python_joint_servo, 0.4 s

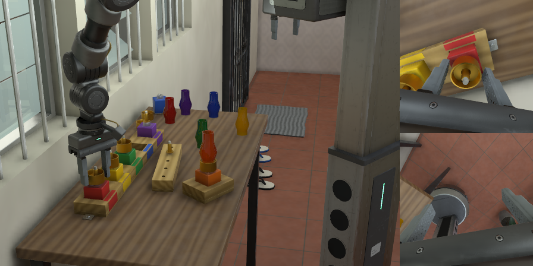R joints 91 46 -111 96 -70 -1 139, 515 -367 1057, 0 0 -100, 0 -100 0, 110. L joints 46 83 -105 87 -31 -2 98, 238 646 886, 0 0 -100, -9 100 0, 55. Torso joints 945. Base. Camera -908 1288 1511, 70 -61 -37, -65 -76 -1
right.servo_j([1.585, 0.810, -1.930, 1.674, -1.223, -0.025, 2.429])
right.gripper.move(0.110)
left.servo_j([0.799, 1.452, -1.831, 1.519, -0.542, -0.039, 1.716])
left.gripper.move(0.055)
torso.move(0.945)
base.move(0.000, 0.000, 0.000)

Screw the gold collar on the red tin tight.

left.servo_j([0.718, 1.455, -1.733, 1.518, -0.558, -0.044, 2.619])
left.gripper.move(0.037)
